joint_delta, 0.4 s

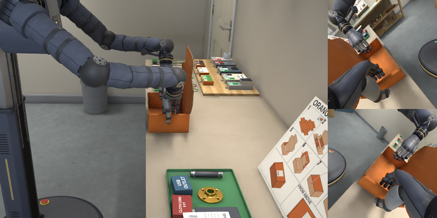R joints 57 27 -73 66 95 -63 -70, 553 -89 906, 1 -4 -100, -11 99 -4, 38, tips 15 21 124, 21 74 125, 4 73 125, -12 74 121, -28 76 110. L joints 36 28 -38 78 72 -79 -65, 532 152 914, 0 5 -100, -2 100 5, 39, tips 15 -20 124, 21 -74 125, 4 -74 125, -13 -74 122, -27 -76 109. Torso joints 835. Base. Camera 524 -1392 1505, 1 92 -40, 100 0 3

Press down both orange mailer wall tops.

R525512501564482487587500t500500500i500500500m500500500r500500500l500500500 L525487496524495476546500t500500500i500499500m500500500r500500500l500500500 B500500500
